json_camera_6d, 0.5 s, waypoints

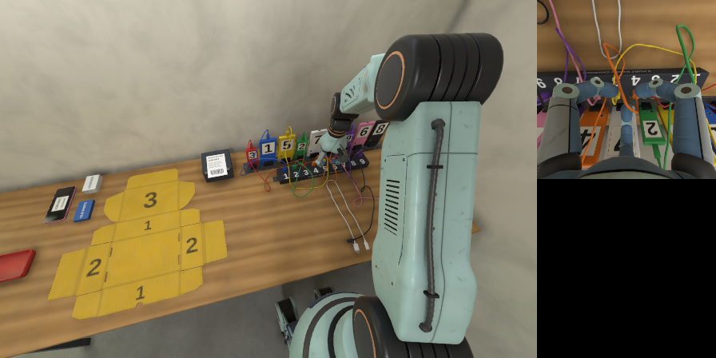R 227 -69 807, 0 58 81, -95 -25 18, 27, tips 0 -21 133, 18 11 133, -19 11 132. Base. Camera 1509, 0 -58 -82
{"arm": {"position": [0.227, -0.069, 0.807], "rotation": [-0.313, 0.772, -0.553, -0.950, -0.255, 0.182], "gripper": 0.027, "thumb": [0.000, -0.021, 0.133], "index": [0.018, 0.011, 0.133], "middle": [-0.019, 0.011, 0.132]}, "base": [0.000, 0.000, 0.000]}

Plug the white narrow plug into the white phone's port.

{"arm": {"position": [0.269, 0.002, 0.747], "rotation": [-0.879, 0.385, -0.281, -0.477, -0.683, 0.554], "gripper": 0.021, "thumb": [0.000, -0.019, 0.132], "index": [0.016, 0.009, 0.133], "middle": [-0.017, 0.009, 0.132]}, "base": [0.000, 0.000, 0.000]}
